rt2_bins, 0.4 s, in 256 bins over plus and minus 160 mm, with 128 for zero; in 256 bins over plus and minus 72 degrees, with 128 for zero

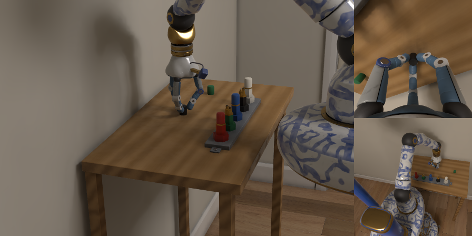R 532 -126 26, 0 0 -100, 88 48 0, 18, tips 0 -17 147, 15 9 147, -15 9 147. Base. Camera -12 1306 625, 34 -86 -38, -93 -35 -3

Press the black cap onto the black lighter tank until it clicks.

0 126 127 143 128 128 129 232 128 149 116 104 114 111 152 114 110 128 128 128
